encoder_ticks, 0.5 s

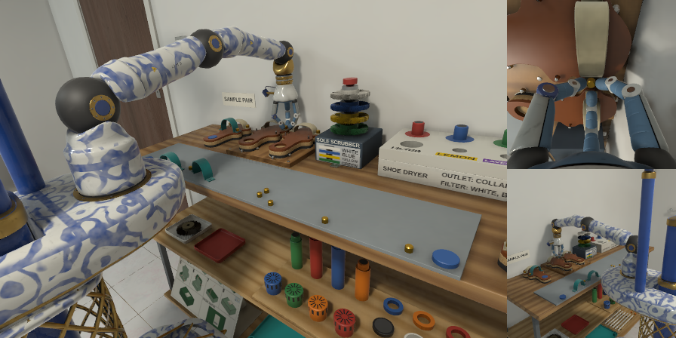R joints -5 71 -14 34 14 76 26, 712 7 66, 0 -1 -100, 87 -49 0, 15, tips 0 -17 146, 14 8 146, -11 7 145. Torso joints 541. Base. Camera -159 -640 370, 66 64 -40, 66 -74 -10
1994,2855,1884,2429,2203,2918,2348,15,0,-17,146,14,8,146,-11,7,145,541,0,0,2048

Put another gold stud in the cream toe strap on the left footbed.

1994,2855,1884,2429,2203,2918,2348,23,0,-19,146,16,9,146,-16,10,146,541,0,0,2048
